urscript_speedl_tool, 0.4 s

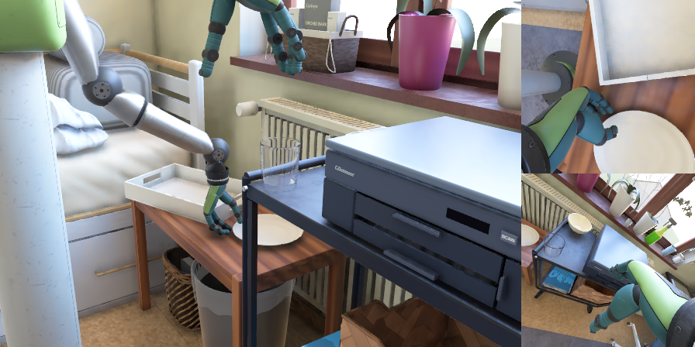R -16 93 686, 0 100 0, 91 0 42, 96, tips 15 -12 123, 21 106 124, 4 106 125, -13 107 122, -28 104 102. L -71 618 1294, 63 77 -6, 77 -64 -6, 29, tips 15 -27 124, 21 -67 125, 4 -74 126, -12 -67 122, -27 -69 110. Camera 1130, 0 34 94, 100 -1 0

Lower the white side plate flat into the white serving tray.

speedl(in_tool([0.000, 0.000, 0.000, 0.00, 0.00, 0.00]), a=5) # right
rq_move(0) # right
set_thumb([0.000, 0.000, 0.000]) # right
set_index([0.000, 0.000, 0.000]) # right
set_middle([0.000, 0.000, 0.000]) # right
set_ring([0.000, 0.000, 0.000]) # right
set_little([0.000, 0.000, 0.000]) # right
speedl(in_tool([0.000, -0.015, 0.011, 0.03, 0.01, 0.00]), a=5) # left
rq_move(173) # left
set_thumb([0.000, 0.000, 0.000]) # left
set_index([0.000, 0.000, 0.000]) # left
set_middle([0.000, 0.000, 0.000]) # left
set_ring([0.000, 0.000, 0.000]) # left
set_little([0.000, 0.000, 0.000]) # left
